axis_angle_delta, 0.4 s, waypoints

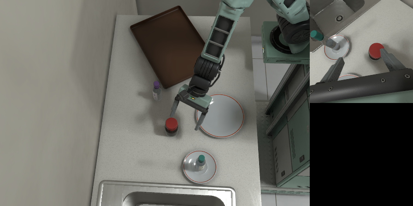R 610 224 127, 29 56 -78, 88 -47 0, 92. Camera 626 683 1285, 8 -41 -91, -100 -6 -6

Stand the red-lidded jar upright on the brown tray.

position: 2.7 -3.5 0.1; rotation: -0.67 0.34 -0.66 6.0
